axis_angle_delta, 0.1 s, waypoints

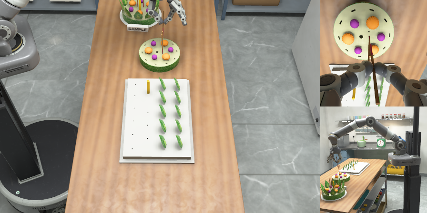R 726 -54 223, 0 -22 -97, 91 -40 9, 0, tips 0 -13 175, 30 95 176, 0 10 178, -30 95 176. Base. Camera 183 -1234 1293, 25 55 -80, 92 -40 1

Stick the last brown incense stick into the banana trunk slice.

position: 0.0 0.0 -6.4; rotation: 0.31 -0.93 0.20 0.3; gripper: 0.1; thumb: 0.0 0.8 -0.3; index: 0.0 0.1 0.0; middle: 0.0 -1.4 -0.6; ring: 0.0 0.0 0.0
